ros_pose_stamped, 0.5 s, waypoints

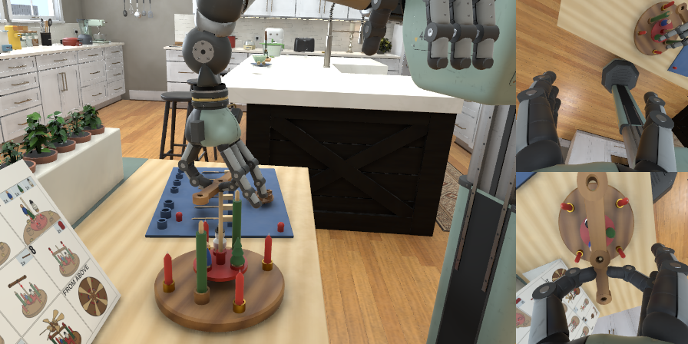R 565 20 218, -5 4 -100, -80 60 7, 12, tips 0 -17 128, 23 78 145, 0 13 130, -23 84 143. L 418 301 478, 0 0 -100, 0 -100 0, 126, tips 0 76 145, 23 -74 147, 0 -74 147, -23 -74 147. Base. Camera 683 680 493, -26 -90 -34, -96 27 3
right_pose: {position: {x: 0.5652, y: 0.0205, z: 0.2181}, orientation: {x: 0.447, y: -0.894, z: -0.028, w: 0.016}}
right_gripper: {position: 0.0123}
right_thumb: {thumb_x: 0.0000, thumb_y: -0.0167, thumb_z: 0.1285}
right_index: {index_x: 0.0230, index_y: 0.0780, index_z: 0.1448}
right_middle: {middle_x: 0.0000, middle_y: 0.0134, middle_z: 0.1301}
right_ring: {ring_x: -0.0230, ring_y: 0.0840, ring_z: 0.1431}
left_pose: {position: {x: 0.4180, y: 0.3010, z: 0.4783}, orientation: {x: 1.000, y: 0.000, z: -0.001, w: 0.000}}
left_gripper: {position: 0.1261}
left_thumb: {thumb_x: 0.0000, thumb_y: 0.0757, thumb_z: 0.1449}
left_index: {index_x: 0.0230, index_y: -0.0740, index_z: 0.1466}
left_middle: {middle_x: 0.0000, middle_y: -0.0740, middle_z: 0.1465}
left_ring: {ring_x: -0.0230, ring_y: -0.0740, ring_z: 0.1465}
base: {forward: 0.0000, left: 0.0000, turn_left: 0.000}

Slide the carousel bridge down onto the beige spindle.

right_pose: {position: {x: 0.5641, y: 0.0212, z: 0.2023}, orientation: {x: 0.447, y: -0.894, z: -0.028, w: 0.016}}
right_gripper: {position: 0.0000}
right_thumb: {thumb_x: 0.0000, thumb_y: -0.0076, thumb_z: 0.1235}
right_middle: {middle_x: 0.0000, middle_y: -0.0007, middle_z: 0.1229}
right_ring: {ring_x: -0.0230, ring_y: 0.0886, ring_z: 0.1400}
left_pose: {position: {x: 0.4175, y: 0.3012, z: 0.4784}, orientation: {x: 1.000, y: 0.000, z: -0.001, w: 0.000}}
